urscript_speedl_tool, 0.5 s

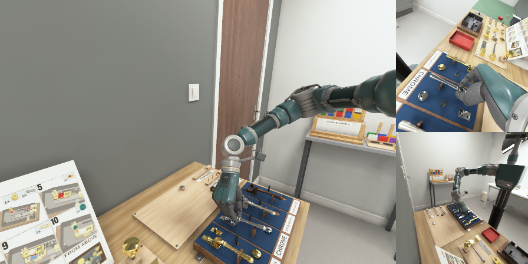R 128 423 455, 32 95 -8, -60 13 -79, 0, tips 16 35 124, 16 57 125, 7 45 63, -10 43 56, -22 42 51. Base. Camera 484, 0 30 95, 100 -1 0

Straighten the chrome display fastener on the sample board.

speedl(in_tool([-0.011, -0.010, 0.004, -0.28, -0.04, 0.05]), a=5)
rq_move(255)
set_thumb([0.000, 0.000, 0.000])
set_index([0.000, 0.000, 0.000])
set_middle([0.000, 0.000, 0.000])
set_ring([0.000, 0.000, 0.000])
set_little([0.000, 0.000, 0.000])
set_base([0.000, 0.000, 0.000])
